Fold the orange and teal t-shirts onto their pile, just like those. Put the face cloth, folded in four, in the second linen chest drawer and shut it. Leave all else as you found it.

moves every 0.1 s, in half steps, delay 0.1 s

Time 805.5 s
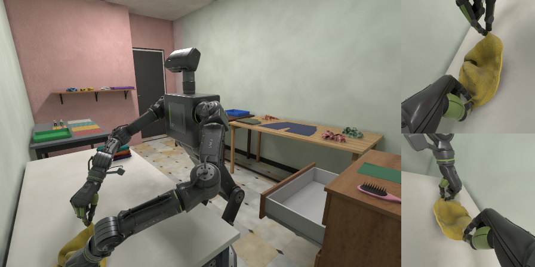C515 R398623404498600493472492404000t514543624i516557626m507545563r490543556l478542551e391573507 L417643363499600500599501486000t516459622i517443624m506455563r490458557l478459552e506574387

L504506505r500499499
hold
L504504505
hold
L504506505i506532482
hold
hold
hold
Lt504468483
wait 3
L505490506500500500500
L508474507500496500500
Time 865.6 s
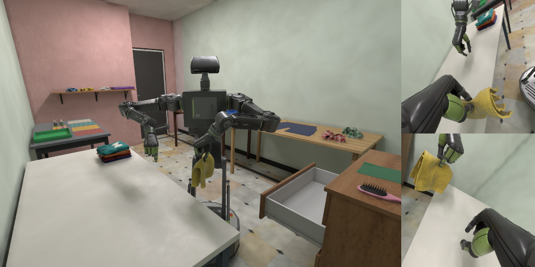C515 R443603498506598484530483406008t515530624i516564625m506543574r490541566l479539559e377544582 L506593472500600500599500487000t513464623i517448626m507455562r490457556l478458551e593555501

B483546552
B481552558
B479557563
B477560568
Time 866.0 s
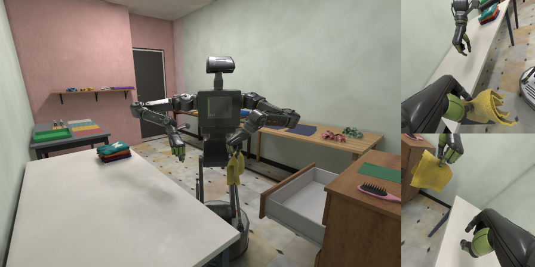C515 R481602494508598485545482412008t515530624i516564625m506543574r490541566l479539559e400544567 L547593479500600500600500503000t512464623i517449626m507455562r490457556l478458551e625555520

B476563571
B475564572
B475565574
B475564572
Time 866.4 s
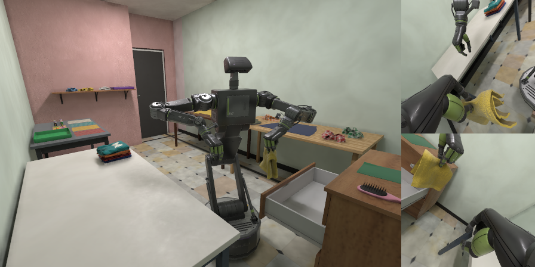C515 R530603498511598487563483424008t515530624i516564625m506543574r490541566l479539559e434544553 L598593497500600500597500524000t511464623i517449626m507455562r490457556l478458551e665554553

B476562570
B478557565
B480553561
B483548554
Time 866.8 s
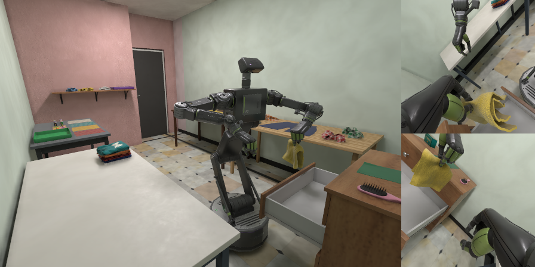C515 R576602512513598489577483439008t515530624i516564625m506543574r490541566l479539559e471544546 L642593525500600500590500543000t511464623i517449626m507455562r490457556l478458551e696554594

B486541545
B488533536
B491525529
B495516519
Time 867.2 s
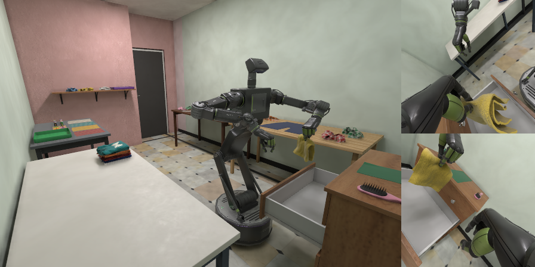C515 R603602526515598491584483449008t515530624i516564625m506543574r490541566l479539559e497544545 L667593547500600500584500555000t510464623i517449625m507455562r490457556l478458551e713555625

B498507508
hold
hold
hold
